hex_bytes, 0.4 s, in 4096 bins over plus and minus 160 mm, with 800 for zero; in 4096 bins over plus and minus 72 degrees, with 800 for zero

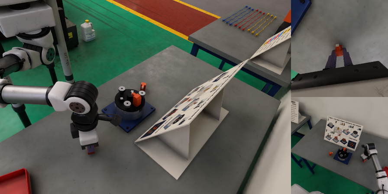R -115 577 331, 1 100 -1, 32 -1 -95, 21. Base. Camera 1467, 8 71 70, 99 -12 0

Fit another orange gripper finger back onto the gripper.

7FD8046F5800800800E93800800800
